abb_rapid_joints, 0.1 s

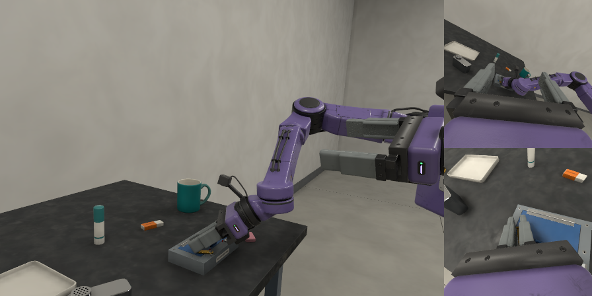R joints 100 34 56 99 12 71 87, 655 -177 53, 79 -16 -59, -20 -98 0, 12. L joints 139 70 47 141 -10 18 128, 466 65 327, 64 -76 -7, -69 -62 37, 94. Torso joints 745. Camera 720 495 391, -16 -97 -17, -99 16 5
T_ROB_R: MoveAbsJ [99.8,33.5,55.8,98.6,11.9,70.8,87.2], vmax, fine, tool0;
T_ROB_R: g_MoveTo 11.8;
T_ROB_L: MoveAbsJ [139.1,69.7,47.0,141.3,-10.4,17.7,128.0], vmax, fine, tool0;
T_ROB_L: g_MoveTo 94.0;
Set_torso [744.9];

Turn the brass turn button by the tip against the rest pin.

T_ROB_R: MoveAbsJ [99.7,38.6,56.1,100.8,12.0,58.0,83.9], vmax, fine, tool0;
T_ROB_R: g_MoveTo 8.6;
